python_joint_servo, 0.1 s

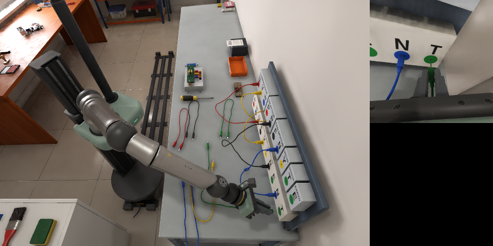R joints 20 70 33 62 -141 -2 -102, 889 8 900, 81 24 -54, 47 -81 34, 11. Torso joints 532. Base. Camera 809 -284 1710, -39 48 -79, 84 53 -10
arm.servo_j([0.350, 1.214, 0.579, 1.086, -2.453, -0.031, -1.777])
arm.gripper.move(0.011)
torso.move(0.532)
base.move(0.000, 0.000, 0.000)

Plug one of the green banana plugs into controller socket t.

arm.servo_j([0.345, 1.214, 0.574, 1.081, -2.450, -0.033, -1.774])
arm.gripper.move(0.000)
